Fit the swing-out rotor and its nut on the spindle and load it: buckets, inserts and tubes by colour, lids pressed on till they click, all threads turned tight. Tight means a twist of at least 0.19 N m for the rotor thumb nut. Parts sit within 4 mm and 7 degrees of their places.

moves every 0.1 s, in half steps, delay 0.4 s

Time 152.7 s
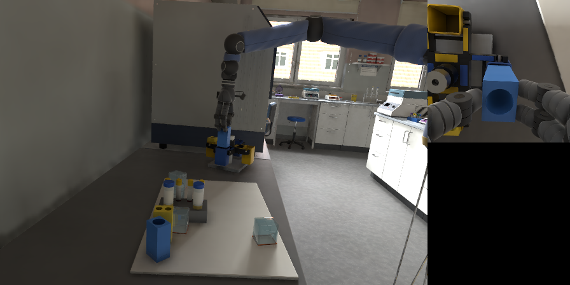C514 R517563587500600499457499410033t500473676i515528678m485528677e617445621

hold
hold
hold
R502518499498500501500
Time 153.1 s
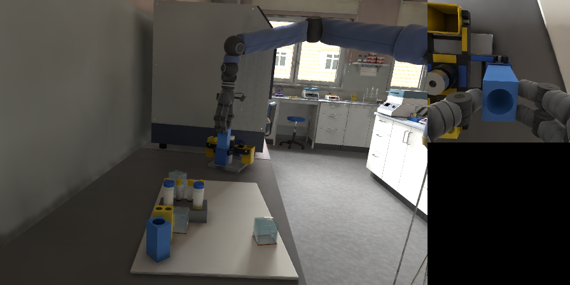C514 R517565587500600499457499410033t500473676i515528678m485528677e617445621

R502544499
R502562500498498500500e485530494
R500564498e478530489
R503552497e483528492
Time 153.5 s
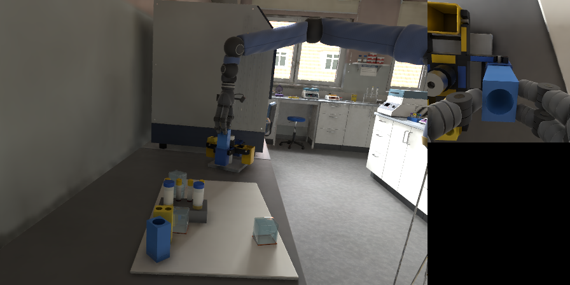C514 R517566586499600499457499410033t500473676i515528678m485528677e616447621

R505536497e489524495
R502514499e493512496
hold
hold
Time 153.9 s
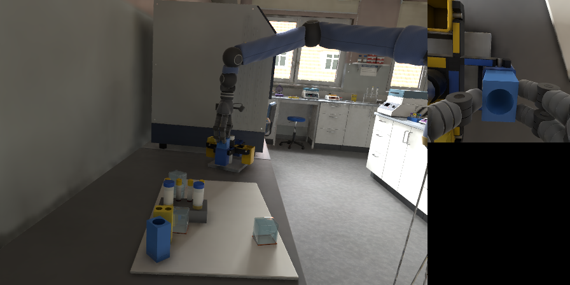C514 R517578587500600497458498409033t500473676i515528678m485528677e614451620

hold
hold
hold
Rt500507498i500494499m500494498
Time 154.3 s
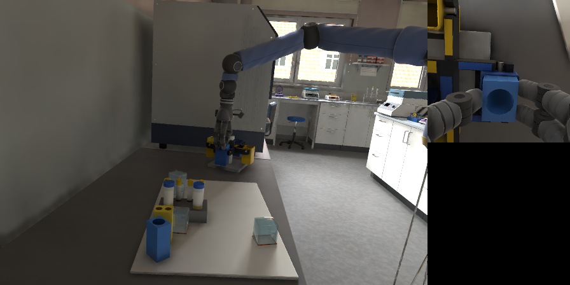C514 R517583587500600497458498409033t500473676i515528678m485528677e613453620

Rt500499500i500499500m500499500
R503494497t500498500i500501500m500502500
Rt500498500i500503500m500503500
R502496499t500498500i500504500m500503500
hold
R503494497t500497500i500501500
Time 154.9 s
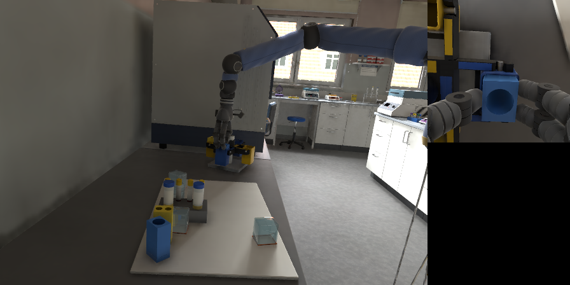C514 R517583587500600497458497409034t500472676i515528678m485529678e613453620

R502476492
R499458485500502500500t500498500
R495450470
R491452453502502500500t500496500i500503500m500504500
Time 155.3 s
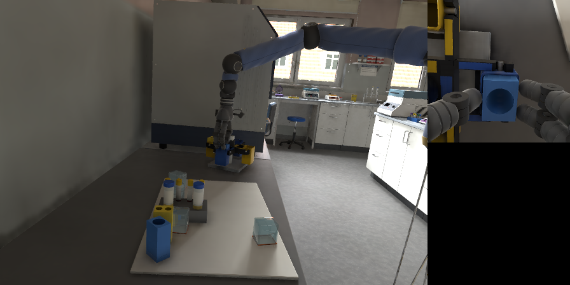C514 R517583587500600497458497409041t500468676i515532678m485532678e614453620

R486462431502504500500
R480474413500506498500e455490458
R476488395500508498500e441494445
R471494382500508500500e437498438
